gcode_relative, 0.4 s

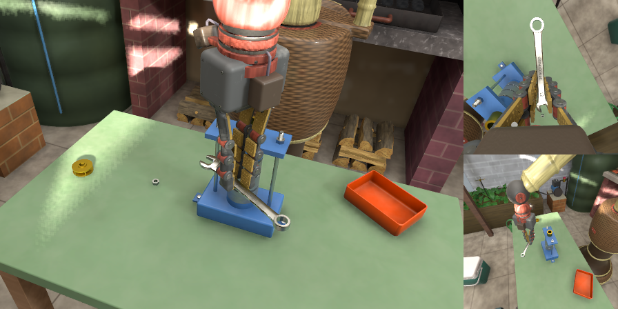R 726 165 205, 0 0 -100, 90 -43 0, 13. Camera 1091 317 547, -72 -31 -62, -44 89 6

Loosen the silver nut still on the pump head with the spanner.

G91 G1 X-57.0 Y60.4 Z34.8 A-0.2 B0.1 C-6.0 S0.0
